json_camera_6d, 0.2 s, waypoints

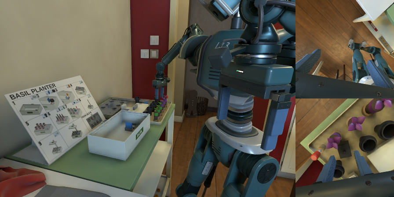R 82 -15 1274, -1 96 29, -68 21 -70, 44. L 181 53 347, 0 95 31, -25 -30 92, 110. Base. Camera 447, 0 -95 -30
{"right": {"position": [0.082, -0.015, 1.274], "rotation": [0.735, 0.207, -0.646, -0.678, 0.210, -0.705], "gripper": 0.044}, "left": {"position": [0.181, 0.053, 0.347], "rotation": [-0.968, 0.073, -0.238, -0.249, -0.300, 0.921], "gripper": 0.110}, "base": [0.000, 0.000, 0.000]}

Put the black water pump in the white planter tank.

{"right": {"position": [0.082, -0.010, 1.275], "rotation": [0.740, 0.207, -0.640, -0.673, 0.217, -0.707], "gripper": 0.044}, "left": {"position": [0.182, 0.053, 0.348], "rotation": [-0.968, 0.072, -0.239, -0.250, -0.290, 0.924], "gripper": 0.110}, "base": [0.000, 0.000, 0.000]}
